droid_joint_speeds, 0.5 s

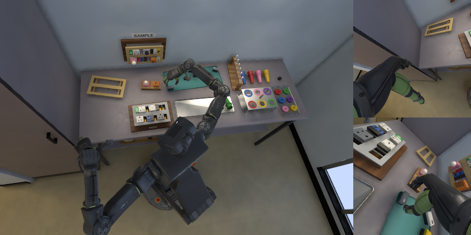R joints 83 69 -72 87 112 -74 -44, 489 -342 83, 0 1 -100, 50 87 0, 55, tips 15 12 124, 24 82 126, 6 82 125, -10 40 66, -21 39 60. L joints 34 116 11 118 117 -84 30, 302 356 306, 0 0 -100, -100 0 0, 96, tips 15 12 123, 21 -106 124, 4 -106 125, -13 -107 122, -28 -104 102. Torso joints 333. Base. Camera -131 301 1377, 26 -35 -90, -63 -77 11

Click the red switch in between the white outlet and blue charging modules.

[-0.02, 0.01, -0.01, 0.00, -0.01, 0.03, 0.00, 0.43, 0.000, 0.000, 0.000, 0.000, 0.000, 0.000, 0.000, 0.000, 0.000, 0.000, 0.000, 0.000, 0.000, 0.000, 0.000, 0.00, 0.00, 0.00, 0.00, 0.00, 0.00, 0.00, 0.00, 0.000, 0.000, 0.000, 0.000, 0.000, 0.000, 0.000, 0.000, 0.000, 0.000, 0.000, 0.000, 0.000, 0.000, 0.000, 0.000, 0.000, 0.000, 0.000]
